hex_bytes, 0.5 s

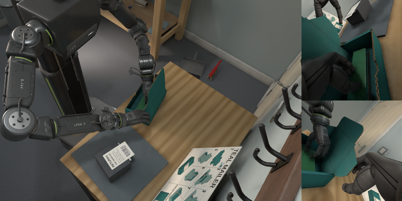R 18 919 517, 41 89 19, 81 -46 36, 35, tips 12 16 105, 18 63 106, 4 63 105, -11 63 102, -23 65 92. L 47 1003 685, 6 100 0, -16 0 99, 26, tips 12 -20 104, 17 -58 105, 3 -58 105, -10 -59 102, -23 -61 92. Base. Camera 1868, 6 83 56, 100 -7 0

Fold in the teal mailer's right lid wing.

9D890C84D7FF7289A89158008008008008008008008008008008008008008008008027FC800800800800ABA80D80280980C7F9804800800800800800800800800800800800800
